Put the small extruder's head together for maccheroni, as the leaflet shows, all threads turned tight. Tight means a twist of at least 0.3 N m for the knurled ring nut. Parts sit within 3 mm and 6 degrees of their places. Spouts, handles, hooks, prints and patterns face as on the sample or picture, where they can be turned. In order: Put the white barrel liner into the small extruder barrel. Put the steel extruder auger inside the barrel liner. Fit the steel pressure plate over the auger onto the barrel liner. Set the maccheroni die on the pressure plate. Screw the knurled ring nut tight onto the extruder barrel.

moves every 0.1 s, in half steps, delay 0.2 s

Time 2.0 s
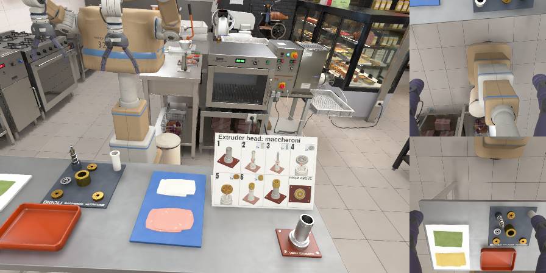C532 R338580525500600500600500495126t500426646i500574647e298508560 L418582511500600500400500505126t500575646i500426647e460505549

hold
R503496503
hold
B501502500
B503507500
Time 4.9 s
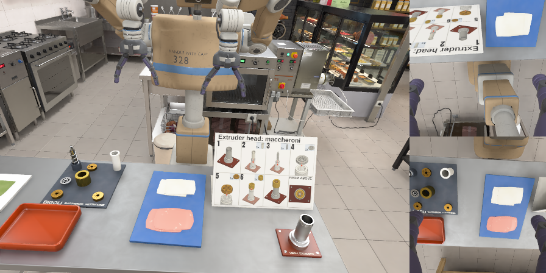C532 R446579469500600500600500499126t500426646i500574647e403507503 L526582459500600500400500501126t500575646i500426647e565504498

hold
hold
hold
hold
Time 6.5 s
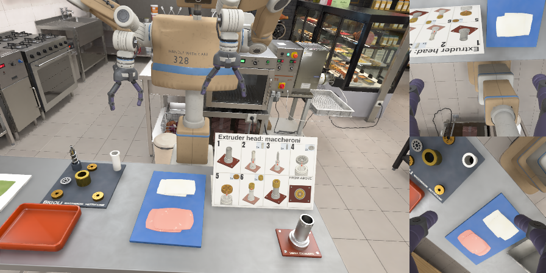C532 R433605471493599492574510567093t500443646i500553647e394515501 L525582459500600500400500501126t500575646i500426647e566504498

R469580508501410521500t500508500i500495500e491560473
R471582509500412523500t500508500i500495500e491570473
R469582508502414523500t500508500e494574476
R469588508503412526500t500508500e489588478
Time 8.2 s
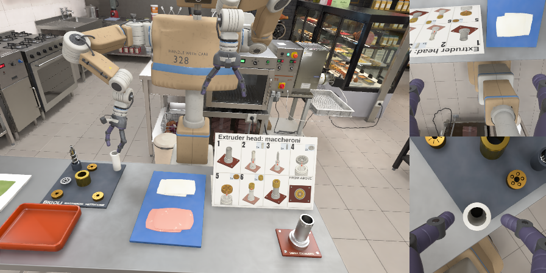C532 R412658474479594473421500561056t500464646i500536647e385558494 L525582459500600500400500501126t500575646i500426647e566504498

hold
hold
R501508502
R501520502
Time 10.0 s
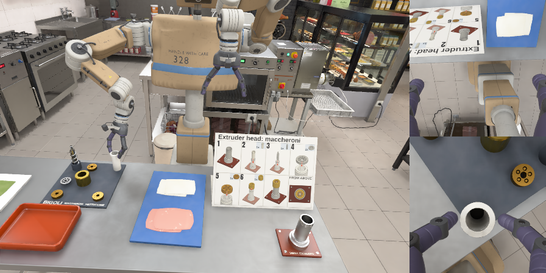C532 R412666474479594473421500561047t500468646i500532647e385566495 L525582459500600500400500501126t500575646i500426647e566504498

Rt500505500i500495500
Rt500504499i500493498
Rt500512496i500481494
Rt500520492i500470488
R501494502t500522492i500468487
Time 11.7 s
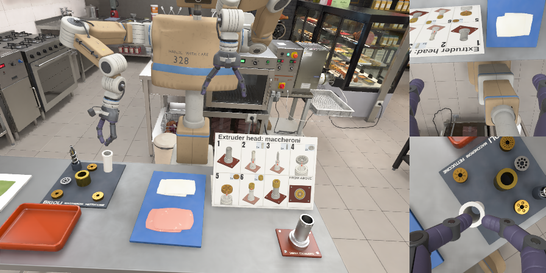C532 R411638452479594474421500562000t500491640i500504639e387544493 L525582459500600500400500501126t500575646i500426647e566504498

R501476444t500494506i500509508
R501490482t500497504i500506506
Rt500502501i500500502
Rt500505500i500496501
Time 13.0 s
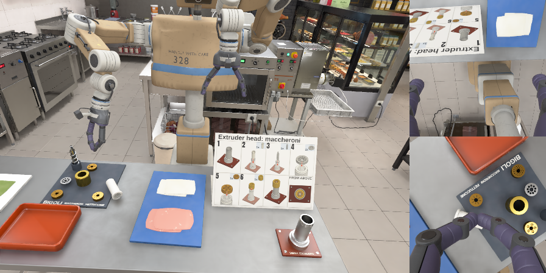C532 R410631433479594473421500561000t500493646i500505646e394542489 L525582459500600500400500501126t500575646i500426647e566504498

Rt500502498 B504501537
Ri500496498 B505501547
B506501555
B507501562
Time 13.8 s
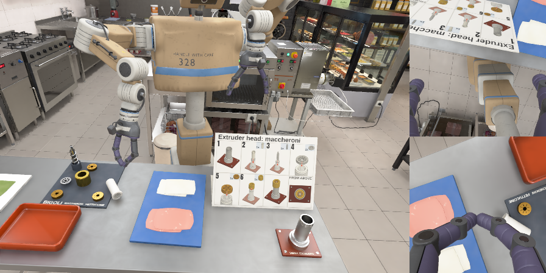C532 R446631411487594469408500539000t500492645i500505646e416542461 L551582465500600500403500475126t500575646i500426647e580504513

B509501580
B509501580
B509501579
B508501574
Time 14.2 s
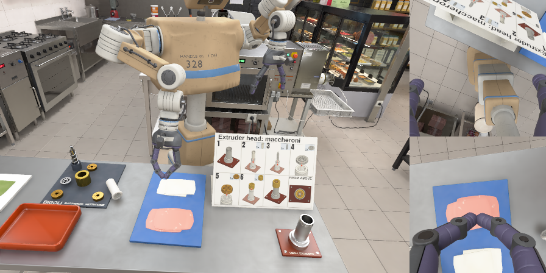C532 R483631399494594467401500516000t500492645i500505646e442542440 L572582476500600500412500453126t500575646i500426647e589504530

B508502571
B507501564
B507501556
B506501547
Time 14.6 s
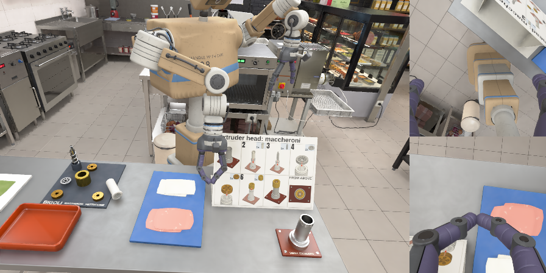C532 R519631396502594466400500494000t500492645i500505646e470542427 L588582491500600500424500435126t500575646i500426647e593504548

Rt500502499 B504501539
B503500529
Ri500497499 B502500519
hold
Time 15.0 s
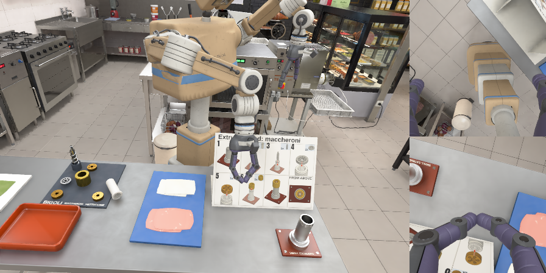C532 R541631398506594467402500480000t500492645i500505646e490542422 L597582502500600500434500425126t500575646i500426647e594504560

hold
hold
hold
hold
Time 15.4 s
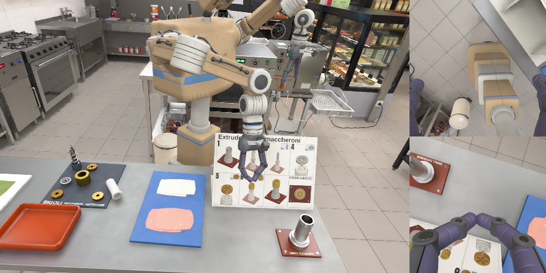C532 R549631400508594467403500476000t500492645i500505646e495542421 L599582506500600500437500422126t500575646i500426647e593504562

hold
R481498493502500501500t500500499i500499499
R458502480504498501500t500489501i500512501
R434504468507496504500t500476501i500527501
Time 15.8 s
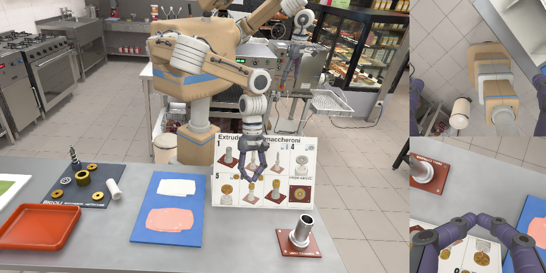C532 R548631400508594467403500476000t500492645i500505646e494542421 L599582506500600500437500422126t500575646i500426647e593504562

R418506459511496505500t500473501i500531501
R409508452513496506500
R408510450514494508500i500512499
R406508449516494509500i500504499
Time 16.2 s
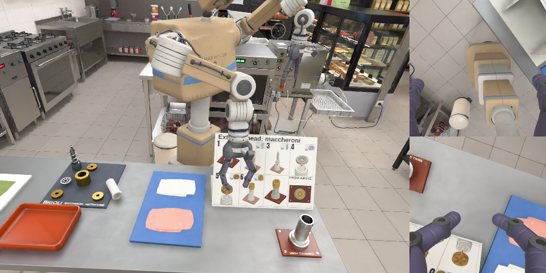C532 R533633392506596474404499473046t500467646i500530648e483542417 L599582506500600500437500422126t500575646i500426647e593504562

R407508452516494509500
R407508454516492509500
R402510457518492509500t500501500i500499500
R400512464518492509500
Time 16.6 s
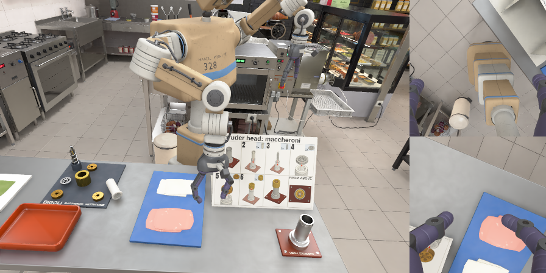C532 R513635380502599486405497469058t500462646i500537647e470544415 L599582506500600500437500422126t500575646i500426647e594504562

R399514475518492509500
R397516489518492509500
R396520503518492511500
R398522518520492512500
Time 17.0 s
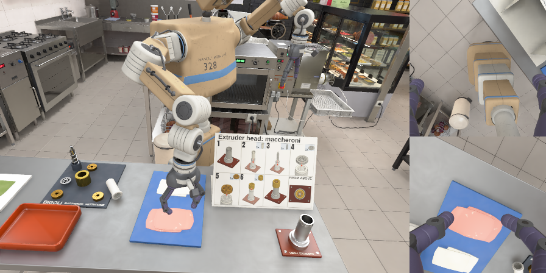C532 R492639373496600500407496462057t500463646i500536647e465547414 L599582506500600500437500422126t500575646i500426647e594504562

R402524531520492510500
R406526547520492510500
R411526559520492512500
R419526569520494512500
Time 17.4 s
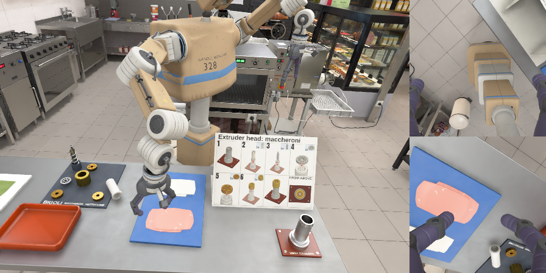C532 R470645377489598514410496456056t500463646i500536647e462551414 L599582506500600500437500422126t500575646i500426647e594504562

R429524576520494510500
R432526583520492510500
R436526582518492509500
R436528584518494509500
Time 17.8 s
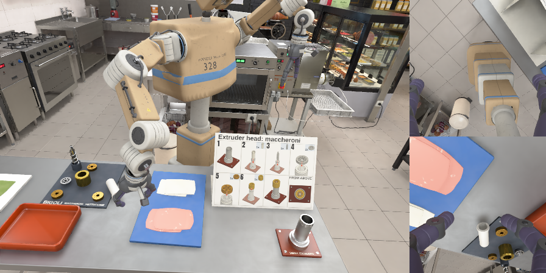C532 R453651392480594528413496451056t500463646i500536647e452554415 L599582506500600500437500422126t500575646i500426647e594504562

R437530586518494509500
R441536581517494507500e472528511
R441544579517494507500e478538511
R446554570515494506500e494544507
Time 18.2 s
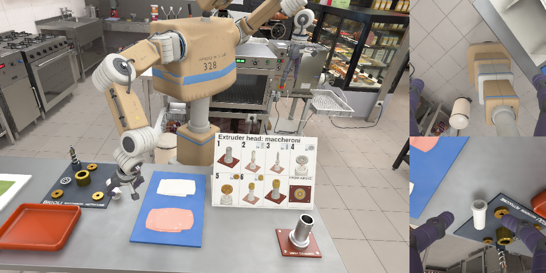C532 R440658410472588539416497446056t500463646i500536647e444557417 L599582506500600500437500422126t500575646i500426647e594504562

R457560559511496505500e507546504
R472560540509496505500e524550502
R486550521506498502500e531548500
R495528511e519532499
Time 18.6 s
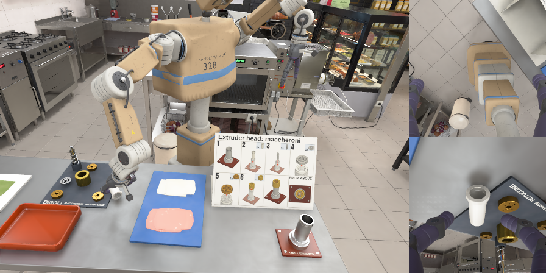C532 R429671423467582546418499443056t500463646i500536647e441566419 L599582506500600500437500422126t500575646i500426647e594504562

R498508506500500500500
hold
hold
hold
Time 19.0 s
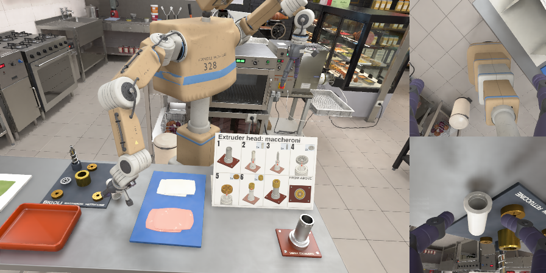C532 R428676425466581548419500442056t500463646i500536647e445572419 L599582506500600500437500422126t500575646i500426647e594504562

hold
R502496501
hold
R499496502
hold
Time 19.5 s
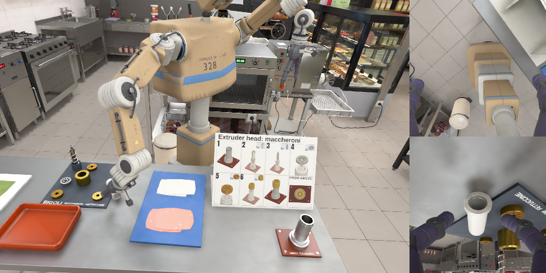C532 R428676424466581548419500442056t500463646i500536647e445572419 L599582506500600500437500422126t500575646i500426647e594504562

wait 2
R498506508
R494518513
R492524514
R492524514
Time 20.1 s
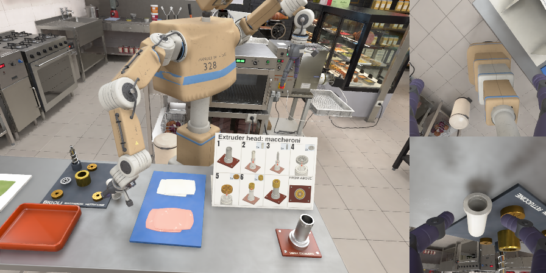C532 R428677425466581548419500442056t500463646i500536647e445573419 L599582506500600500437500422126t500575646i500426647e594504562

R492522512
R493520511
R495510509
hold
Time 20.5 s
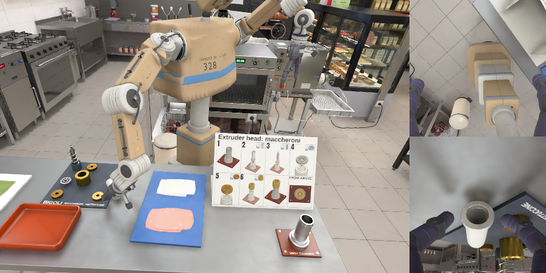C532 R426683427466581548419500442056t500463646i500536647e446577420 L599582506500600500437500422126t500575646i500426647e594504562

hold
R501496502
Rt500505500i500495500
hold
Rt500505500i500495500
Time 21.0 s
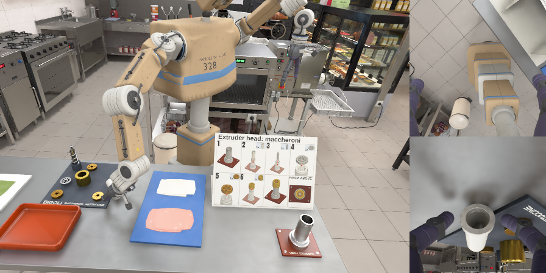C532 R426684428466581548419500442056t500463646i500536647e447578420 L599582506500600500437500422126t500575646i500426647e594504562

Rt500505500i500495500
Rt500506500i500495500
Rt500506500i500495500
Rt500506500i500495500
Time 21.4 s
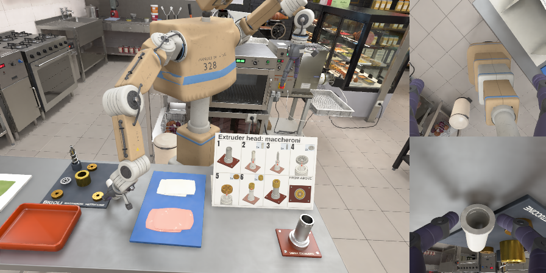C532 R426684428466581548419500442044t500470646i500530647e447578420 L599582506500600500437500422126t500575646i500426647e594504562

Rt500505499i500493499
Rt500513495i500479493
Rt500521491i500467486
Rt500523490i500464484
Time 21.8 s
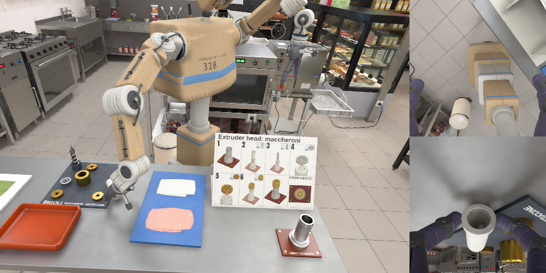C532 R426684428466581548419500442038t500474647i500528647e447578420 L599582506500600500437500422126t500575646i500426647e594504562

Rt500524491
R499494504
R499480502
R502462501
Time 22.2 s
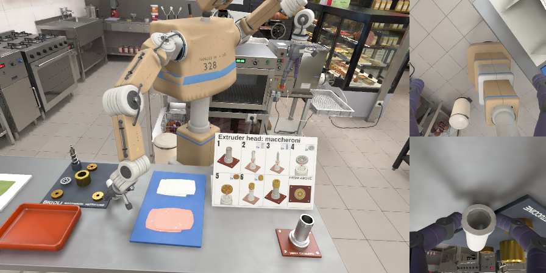C532 R426684428466581548419500442035t500475645i500527646e447578420 L599582506500600500437500422126t500575646i500426647e594504562

R507436498497498497500
R515418490491498494500
R531412471490498491500
R548418455489498489500
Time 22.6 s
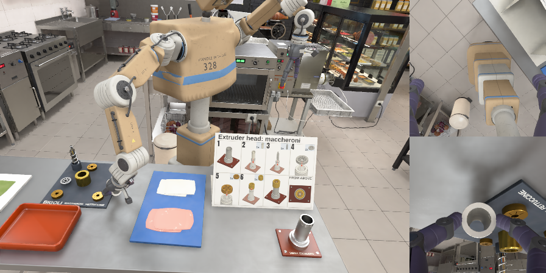C532 R427675426467583546419500441035t500475645i500527646e442571420 L599582506500600501437500422126t500575646i500426647e594504562

R561430442487498486500
R570442434485496486500
R573454431485496486500
R575460429483498485500
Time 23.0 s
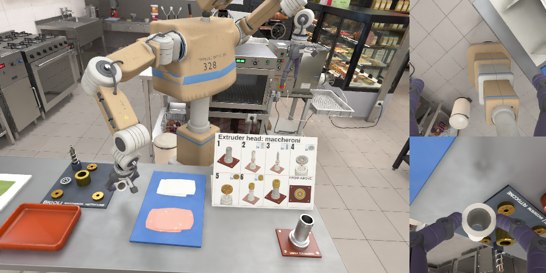C532 R438659415475589537420502440035t500475645i500527646e433561421 L599582506500600500437500422126t500575646i500426647e594504562

R575466429484498483500e538484483
R575468429482496483500e540482484
R576468427480496482500e539484488
R577470430480496482500e540488490
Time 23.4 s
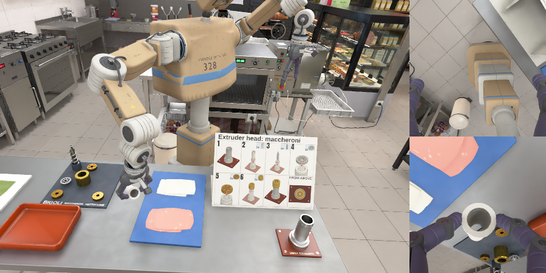C532 R454652399485596525422504438035t500475645i500527646e438558419 L599582506500600500437500422126t500575646i500426647e594504562

R581470433480496482500
R583470438479496480500
R588470443479496480500
R588470451479496480500
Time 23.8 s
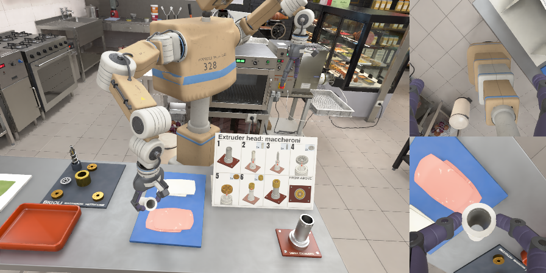C532 R472646383498599511424505435035t500475645i500527646e445555416 L599582506500600500437500422126t500575646i500426647e594504562

R592472459477496479500
R599472463477496479500
R603472472479496480500
R605474481479496480500
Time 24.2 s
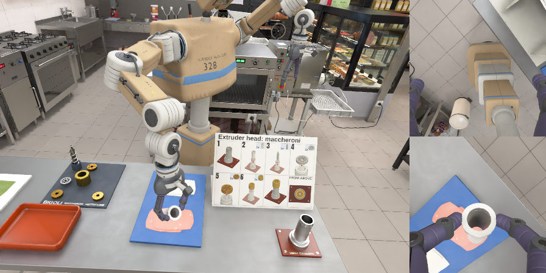C532 R492641371512599495427506431035t500475645i500527646e451553415 L599582506500600500437500422126t500575646i500426647e594504562

R606476490477496479500
R608478498477496477500
R610478507479496478500
R608480515479496480500
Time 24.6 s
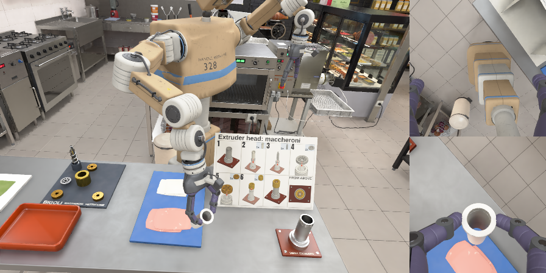C532 R515636366527594480430505428035t500475645i500527646e456553414 L599582506500600500437500422126t500575646i500426647e594504562

R608482521479496480500
R609484528481494480500e542506499
R607486533481494480500
R604484537480496482500
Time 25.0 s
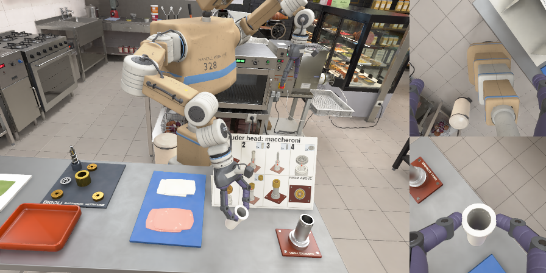C532 R539633368541585468433504426035t500475645i500527646e462555414 L599582506500600500437500422126t500575646i500426647e594504562

R603486539482498483500
R603488539482496483500
R606488537484496483500
R604490537486496484500
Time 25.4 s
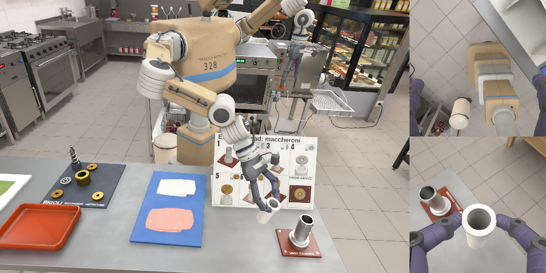C532 R562630375552574459436502423035t500475645i500527646e472557414 L599582506500600500437500422126t500575646i500426647e594504562

R602494536485498486500
R596498535485498488500
R579508530488498491500
R552514521491498494500
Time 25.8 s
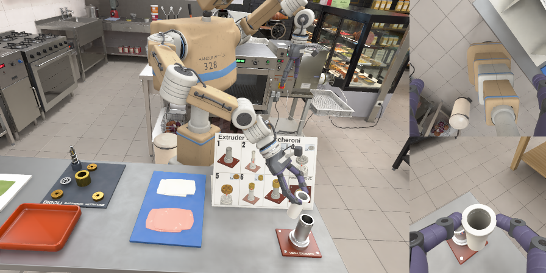C532 R585629382561564453438501422035t500475645i500527646e487561418 L599582506500600500437500422126t500575646i500426647e594504562

R524512511
R505502505499500498500
hold
hold
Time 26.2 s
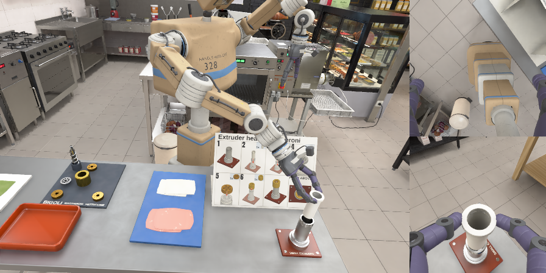C532 R595632385563559450439500421035t500475645i500527646e498566423 L599582506500600500437500422126t500575646i500426647e594504562

hold
hold
hold
hold
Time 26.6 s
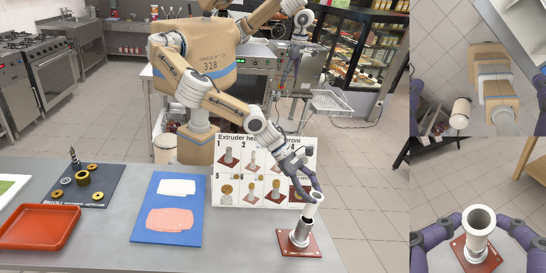C532 R595632385564559450438500421035t500475645i500527646e498566423 L599582506500600500437500422126t500575646i500426647e594504562

R496496505
hold
hold
hold
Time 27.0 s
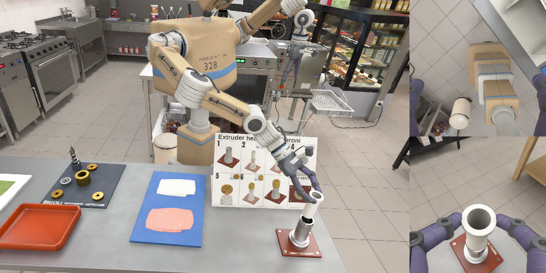C532 R595632385564559450438500421035t500475645i500527646e498566423 L599582506500600500437500422126t500575646i500426647e594504562

R499508502495500495500
R499518502490500491500e506518508
R499512502491500494500
R499500504
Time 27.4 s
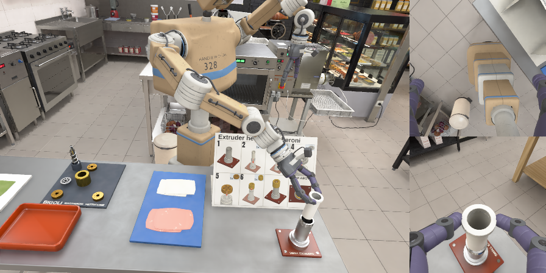C532 R595634385565556449438500421035t500475645i500527646e497567423 L599582506500600500437500422126t500575646i500426647e594504562

hold
hold
hold
hold
